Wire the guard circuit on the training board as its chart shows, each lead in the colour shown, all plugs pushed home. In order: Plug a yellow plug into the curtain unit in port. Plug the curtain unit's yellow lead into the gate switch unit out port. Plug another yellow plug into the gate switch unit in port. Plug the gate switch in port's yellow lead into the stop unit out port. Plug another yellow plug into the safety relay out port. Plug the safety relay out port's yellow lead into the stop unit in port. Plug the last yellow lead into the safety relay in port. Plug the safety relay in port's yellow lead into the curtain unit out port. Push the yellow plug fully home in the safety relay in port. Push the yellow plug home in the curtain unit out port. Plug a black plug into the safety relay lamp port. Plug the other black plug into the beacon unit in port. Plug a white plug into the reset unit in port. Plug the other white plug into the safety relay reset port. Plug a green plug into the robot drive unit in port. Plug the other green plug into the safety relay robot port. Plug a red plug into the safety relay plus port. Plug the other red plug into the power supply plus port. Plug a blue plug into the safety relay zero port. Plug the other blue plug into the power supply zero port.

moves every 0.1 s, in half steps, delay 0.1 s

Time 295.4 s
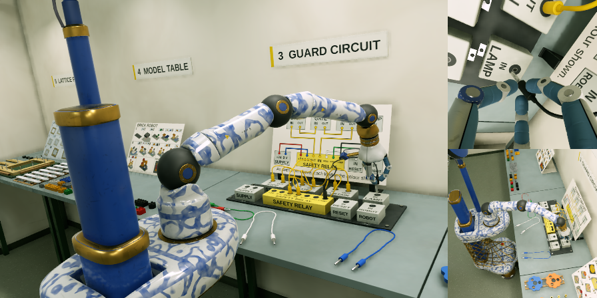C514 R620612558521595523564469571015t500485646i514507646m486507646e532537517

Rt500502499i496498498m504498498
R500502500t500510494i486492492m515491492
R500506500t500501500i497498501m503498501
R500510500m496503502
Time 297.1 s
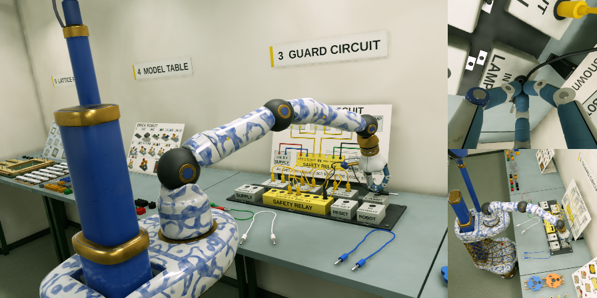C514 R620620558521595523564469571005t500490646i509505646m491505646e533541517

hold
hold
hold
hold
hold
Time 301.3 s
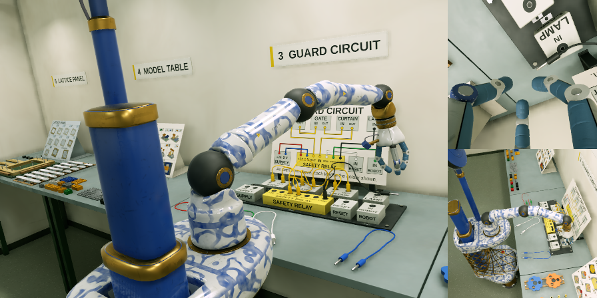C514 R631599543519598496521500598030t500477646i519511646m480512646e547534507

R490504510480470495500
R491504512478470497500
R491504514478470499500
R493506514478470499500
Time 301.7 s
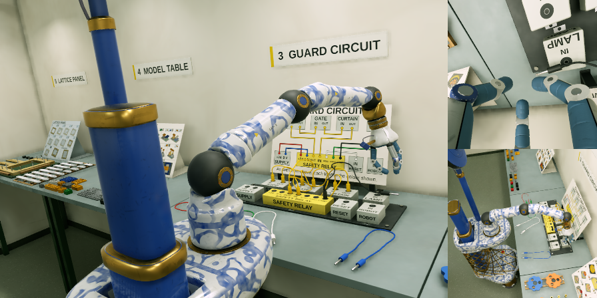C514 R629600545525596484495517598030t500477646i519511646m480512646e544537512

R491506514478470499500
R491506514478470497500
R491508514478472497500
R491508514478472495500
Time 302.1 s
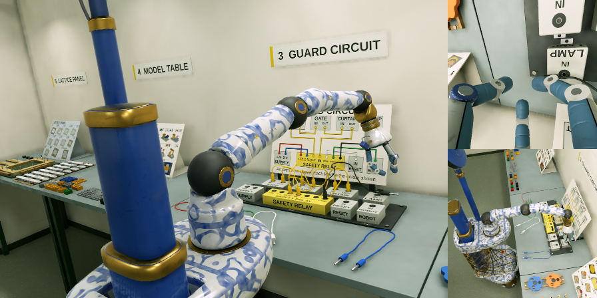C514 R627601548530592476476531592030t500477646i519511646m480512646e542540515

R493506514478472495500
R491506514480470493500
R491508516480470493500
R489510519480472493500
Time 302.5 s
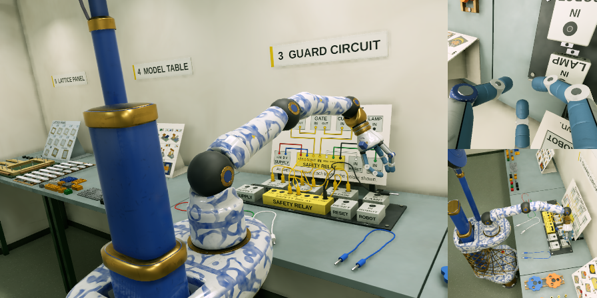C514 R626603551539587469459547578030t500477646i519511646m480512646e537540520

R491516518478472495500
R491520520478470495500
R491522522478470495500
R489526521480472495500
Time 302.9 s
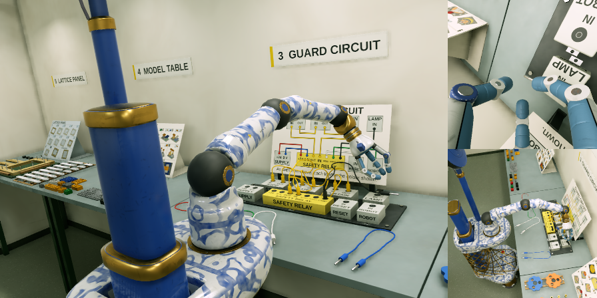C514 R624607556552578465444561556030t500477646i519511646m480512646e530542526

R491528520482476495500
R493530516486480495500
R495530512490484496500
R496520506494492498500
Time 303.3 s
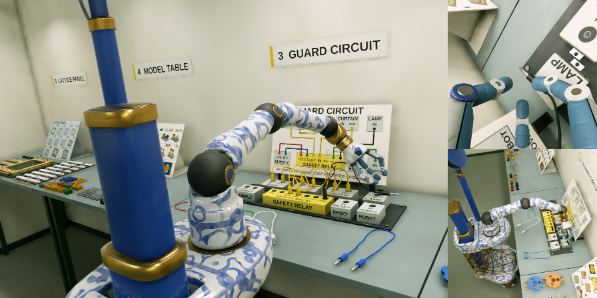C514 R622613560560572465439570537030t500477646i519511646m480512646e526545530

R498506502498498498500
hold
hold
hold
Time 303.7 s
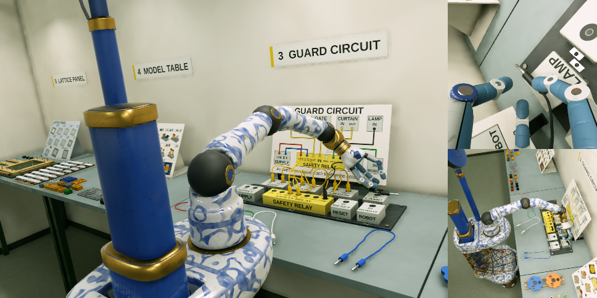C514 R622615560562571465439571535030t500477646i519511646m480512646e526546530

R500500500
hold
R502500498
hold
R500500500
hold
R500500500
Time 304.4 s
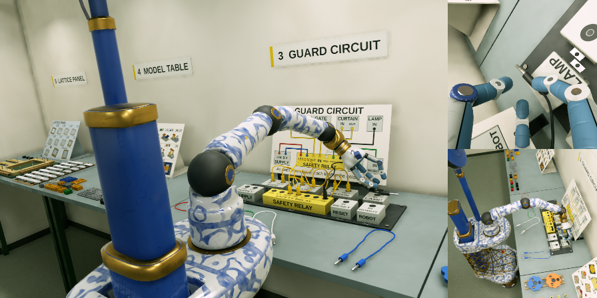C514 R622615560562571465439571535030t500477646i519511646m480512646e526546530

R506508496
R515522489
R517532487
R512530491
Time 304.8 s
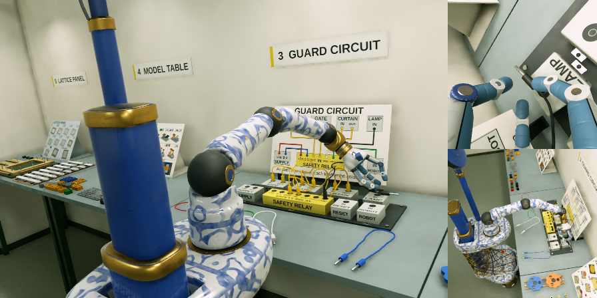C514 R624617559562571465439571535030t500477646i519511646m480512646e527548530

R506524496
R502520498
R500514498
hold
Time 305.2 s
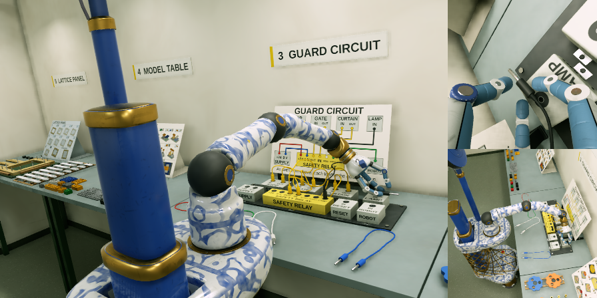C514 R625623558562571465439571535030t500477646i519511646m480512646e529552529

hold
R500502500i501501501m500502501
hold
R500504500
R500506500i501502501m500503501
R500508498
Ri501503501
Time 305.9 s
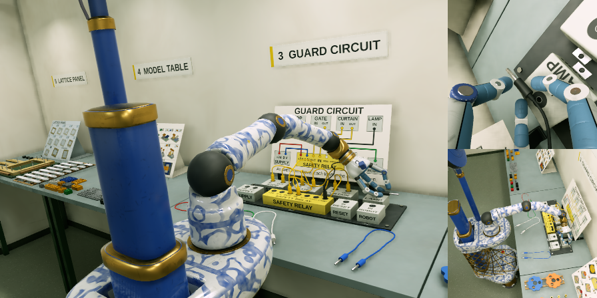C514 R625623558562571465439571535028t500477646i520510646m481509646e529552529

Rm500505501
Ri501504501
Ri501505501m500506501
Rt500504500i496500501m504501501
R502506498m504500501
Rt500504500m504500500
Rt500504500i495499500m505500500
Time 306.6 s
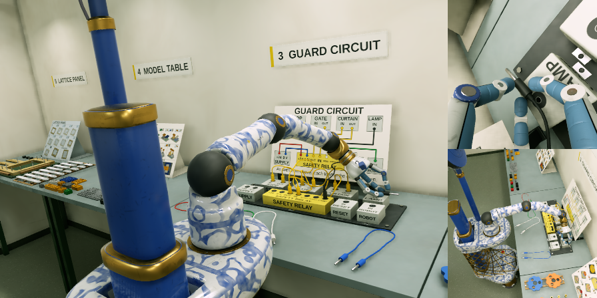C514 R625624558562571465439571535021t500481646i516507646m483507646e529553529

R500502500t500504500i495499500m505500500
Rt500504500
Rt500504500i500502500m500502500
Rt500504500i500502500
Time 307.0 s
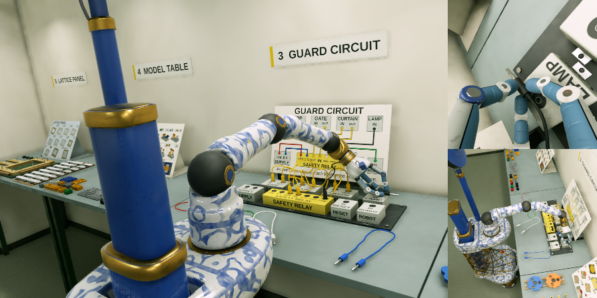C514 R625624558562571465439571535013t500486646i514506647m486506646e529553529

Rt500504500
Rt500505500
Rt500502499i496499499m504500499
Rt500504497i492497496m508497497
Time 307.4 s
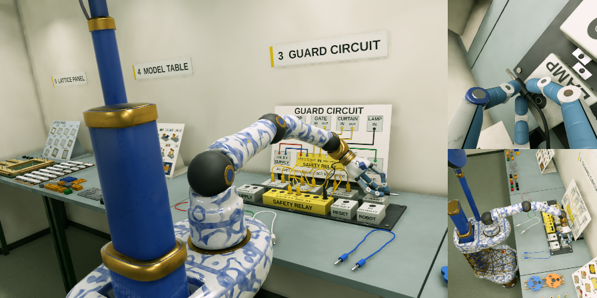C514 R625624558562571465439571535012t500490647i514507647m486507646e529553529

Rt500506495i488494493m512494494
Ri488495494m511495495
Rt500506497i489496495
Rt500497500i492497497m507498497
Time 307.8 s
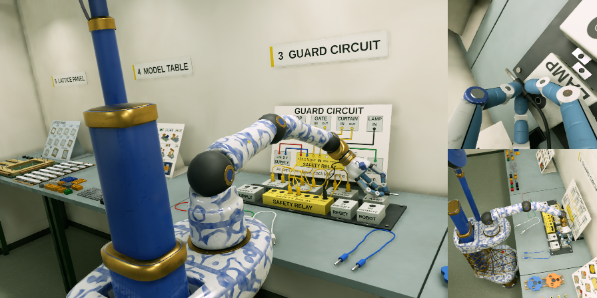C514 R625624558562571465439571535009t500491645i512505646m487505646e529553529

hold
Rt500496500
Rt500496500
Rt500496500i492499497
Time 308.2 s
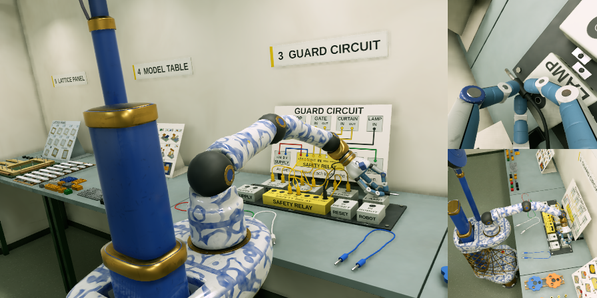C514 R625624558562571465439571535011t500487645i512504646m487505646e529553529

Rt500496500i494500497m507499497
hold
hold
hold
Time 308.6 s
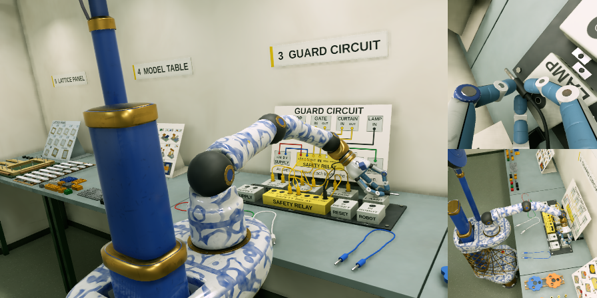C514 R625624558562571465439571535014t500482645i513504646m487505645e529553529

hold
R500490498502502502500
R500482498504504502500
R498478498506506504500
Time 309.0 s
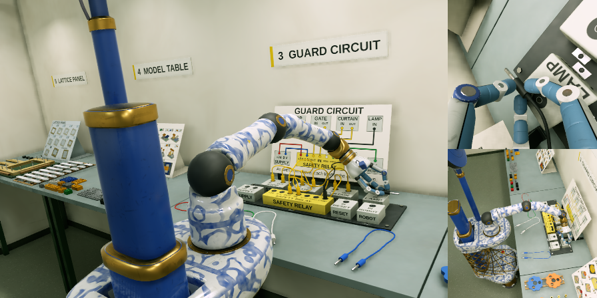C514 R625622558561572465439570537014t500482645i513504646m487505645e529551529

R498478498510510508500
R498476498516516509500
R496478496520520509500
R496478496524522509500
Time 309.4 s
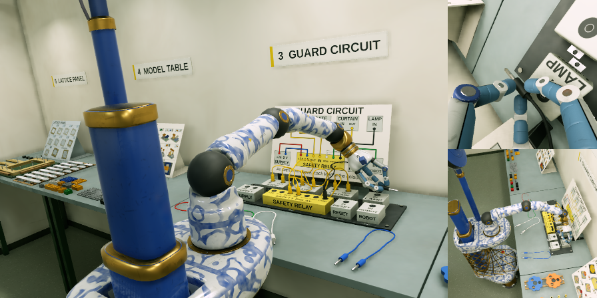C514 R624618557553579468439561551014t500482645i513504646m487505645e532547526

R496480494526524509500
R496480494526526507500e501472488
R494480494526526505500e500468490
R494482496528526505500
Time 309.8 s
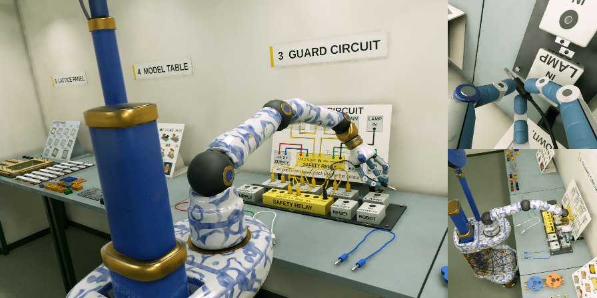C514 R623614557544586475447548570014t500482645i513504646m487505645e533542524

R498482494528528505500
R498486496526528507500
R498488500524526509500
R498490500525526511500
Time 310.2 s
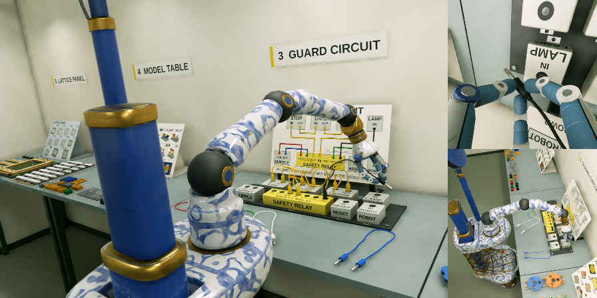C514 R622611556535593486464527589014t500482645i513504645m487505645e535534520

R498492500527526511500
R500490498526524509500
R498490500526524509500
R498492500526526507500
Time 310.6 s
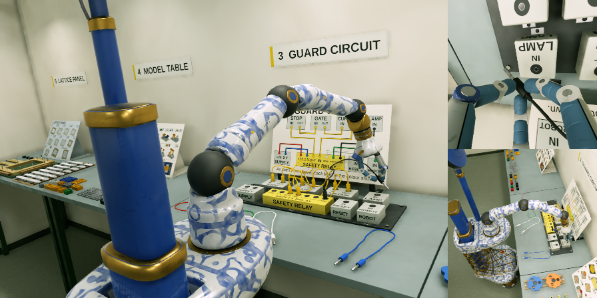C514 R622609557527596499480507598014t500482645i513504645m487505645e538530515

R498492500526526507500
R498492500528524505500
R498492500528524503500
R498492498528524503500
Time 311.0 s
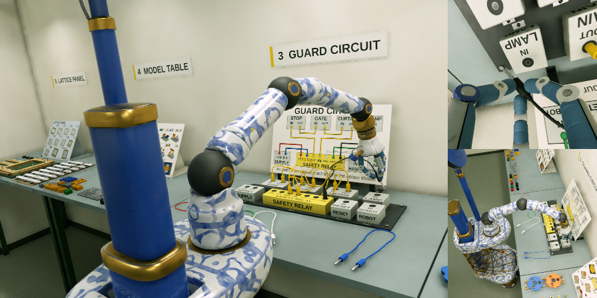C514 R621607557525596514500486599014t500482645i513504645m487505645e538523510

R498494500526524503500
R498496500526526505500
R498500500526526505500
R500502502526526507500
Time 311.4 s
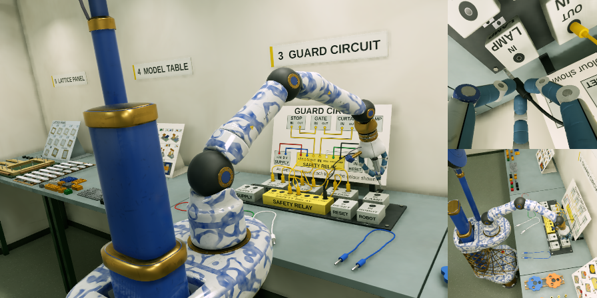C514 R621607558526592528519467592014t500482645i513504645m487505645e538517506

R502506502526526507500
R500508502528524507500
R498508502528524505500
R500508502528522503500
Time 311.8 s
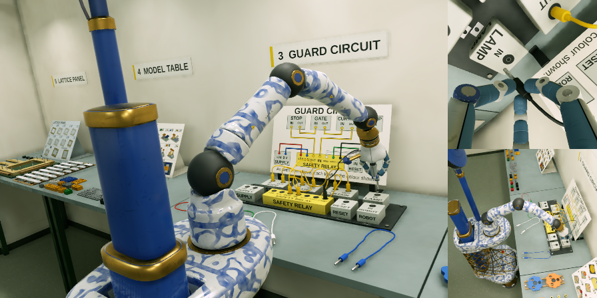C514 R621608559528587540535452580014t500482645i513504645m487505645e540515502

R500508502526520503500
R500504500516512501500
R500500500506504500500
hold
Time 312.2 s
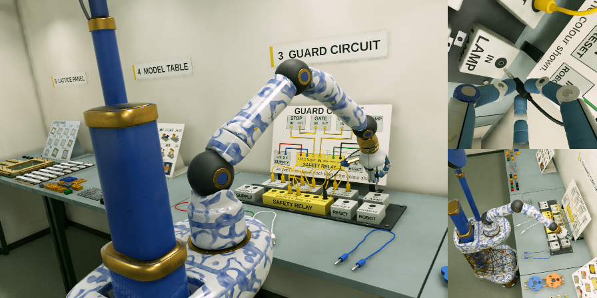C514 R621609559532581549545441567014t500482645i513504645m487505645e543513495

hold
R500512500
R500524502
R502522502
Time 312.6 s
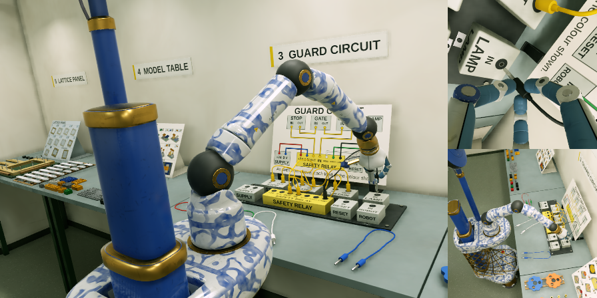C514 R621611559532581549545441567014t500482645i513504645m487505645e543514495

R500514500
R500510498
R500510498
R498510496
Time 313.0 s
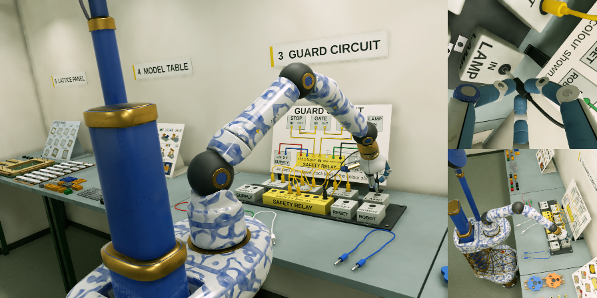C514 R622614559532581549545441567014t500482645i513504645m487505645e545516494

R494510494
R496506496
hold
hold
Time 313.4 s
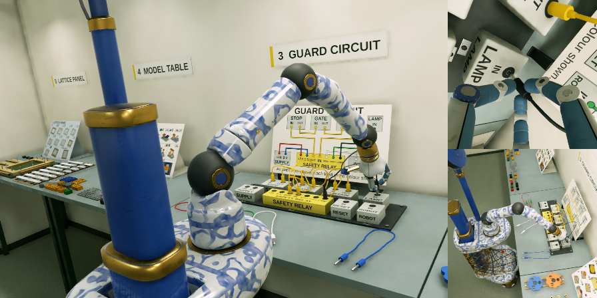C514 R621616559532581549545441567014t500482645i513504645m487505645e546516494

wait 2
Ri496500498m504499498
R500500500i499500500m501500500
R500502500i501500500m499500500
Rt500502500i499500500m501500500
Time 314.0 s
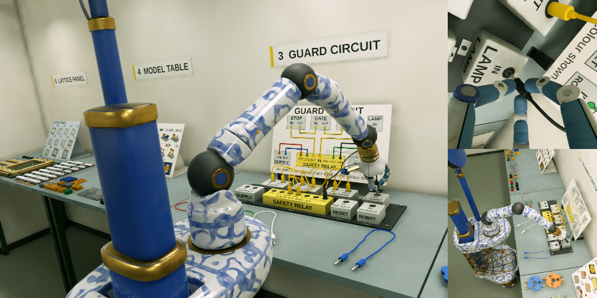C514 R621616559532581549545441567015t500482645i513504646m486505646e546516494

Rt500503500i499500500m501500500
hold
Rt500501500
hold
Rm502500499
Rt500498500i501502499m500501499
hold
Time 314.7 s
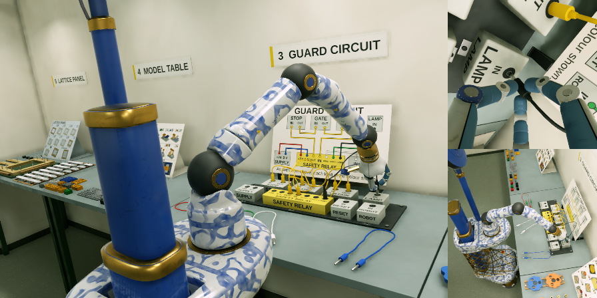C514 R621616559532581549545441567014t500484645i514504646m486505646e546516494

Rt500498500i501502499
hold
Rm499500500
Ri500500501
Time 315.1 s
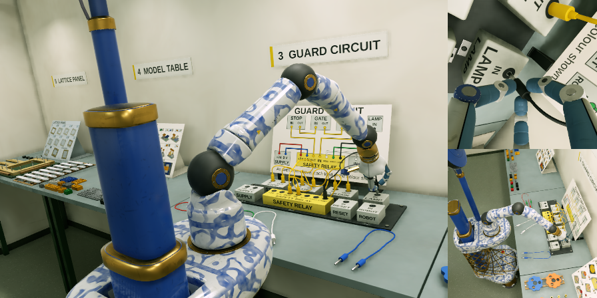C514 R621616559532581549545441567017t500482645i515506645m485506645e546516494

hold
Rt500498501i503503501m497503501
Rt500497501m497504501
Ri503504501
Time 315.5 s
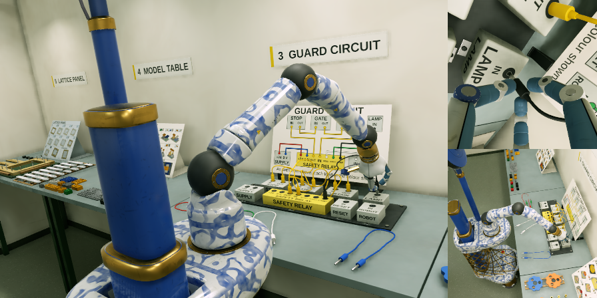C514 R621616559532581549545441567020t500482645i516507646m484507646e546516494

Rt500498501
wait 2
R500498500m500501500
R500496500498500502500
R502490500490500506500
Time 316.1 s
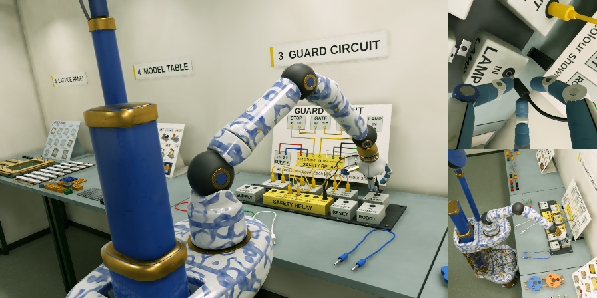C514 R621616559532581549545442567026t500479646i518510647m482510646e546516494

R502486502481500513500
R502486504475500515500
R502486504475500515500
R502488504475500517500
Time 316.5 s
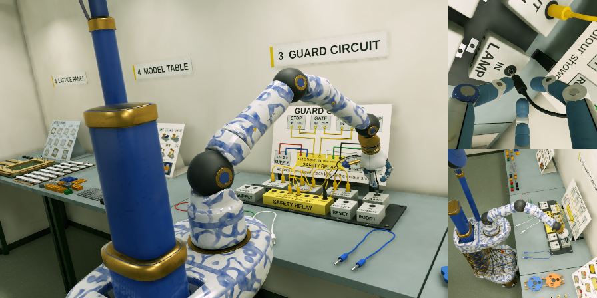C514 R621614559524590537550456575026t500479646i518510647m482511646e542519503

R504490504475500517500
R504492504473500515500
R502494504475500515500
hold
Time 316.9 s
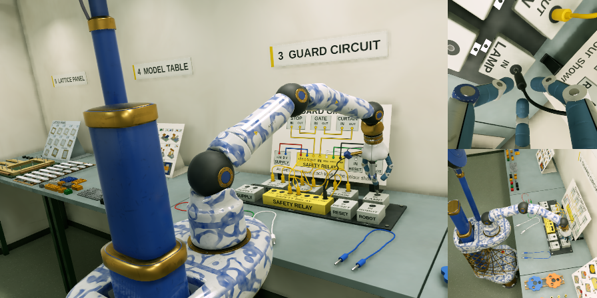C514 R621611559511598516554481582026t500479646i518510647m482511646e545534510

R500500500496500502500
hold
R500500500
Rt500503500i497499500m502499500
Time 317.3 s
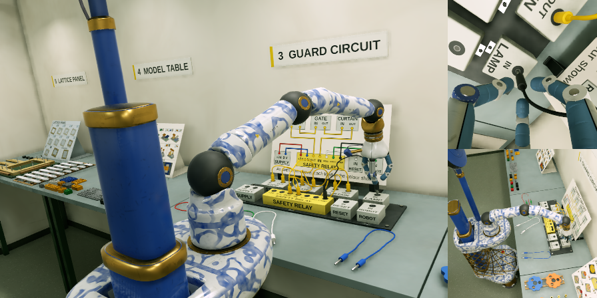C514 R621612559510599514554483582026t500479646i518510647m482511646e545536511

R500500498t500508500i495497500m507496500
R498502498500502500500m508495500
R498502498i495497500m504497500
Rt500504500i495497500m504497500
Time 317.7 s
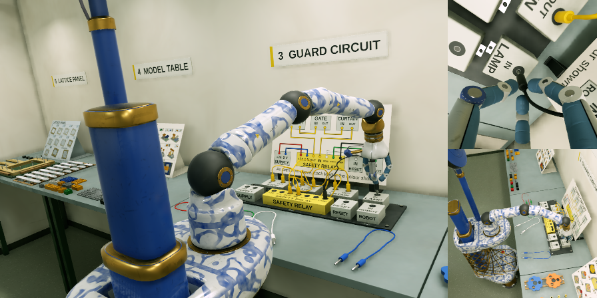C514 R621612559510598514555483582014t500486647i514508647m488507647e545536511

Rt500503499i496497498m504498498
Rt500509496i489494494m511494494
Rt500501499i497498499m502499499
R498502498t500504499i492497497m507497497
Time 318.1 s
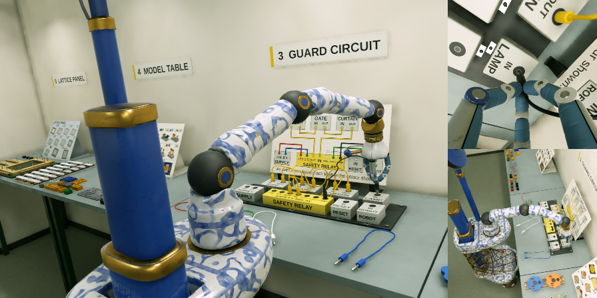C514 R621612559510598514555483582002t500492645i509504645m492504645e545535511

R498506498t500506497i489495494m511495494
R498510498t500506497m510495494
R500516498t500504498i491496495m509496495
R500522500t500503499i493497497m507497497
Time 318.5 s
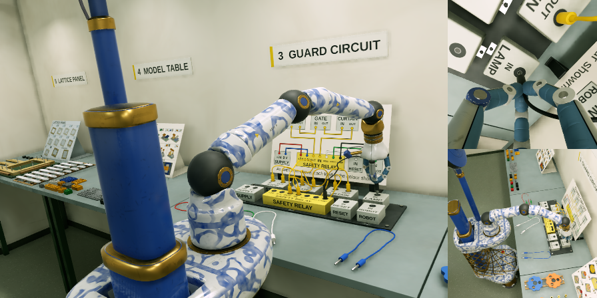C514 R621613558510598515555482582001t500493644i508503645m492503645e545535511

R500528500t500502499
R500530498m507497497
R498530498i494497497m506498497
R498536498t500501500i495498498m506498498
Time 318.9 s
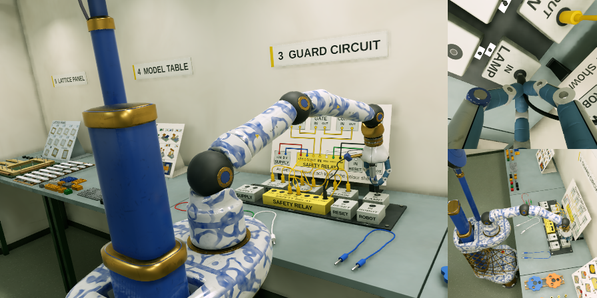C514 R621616558511598515555482581001t500494644i508504645m491504645e545536511

R498534498i494497497m506497498
Ri493496497m507496497
hold
Ri494497497m507496497
R498512498m506497497
R498510498t500496501i498499499m503499499
R498506498t500489502i506504500m495503500
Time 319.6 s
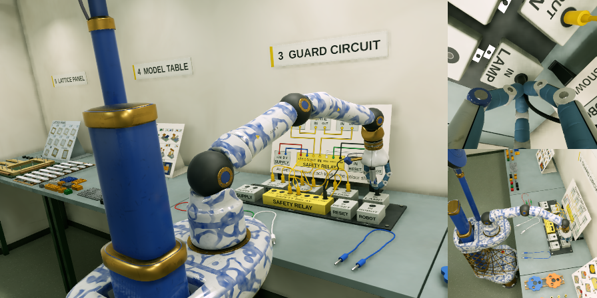C514 R621618558511598515555482582002t500494644i508505646m491505646e545537511

R498504498t500485502i511506501m490506501
R498500500t500488501i511507501m490506501
R500494500i507504501m492505501
R498488498m497502500
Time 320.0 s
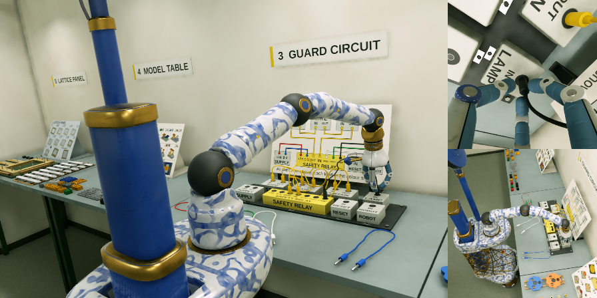C514 R620619558510598514555483582023t500480646i517510646m483509646e545537511

R488466495498496502500
R472446491494494504500e476460505
R451448484490490506500
R431464481486486509500
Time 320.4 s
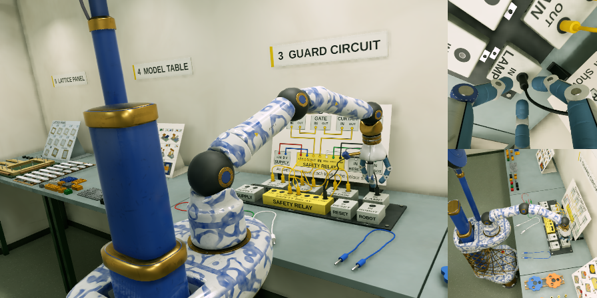C514 R616611557508599512553486584029t500478646i519511646m480511646e540529512

R417478476482484509500
R406488470481482511500
R400494469479480511500
R400498471475480511500
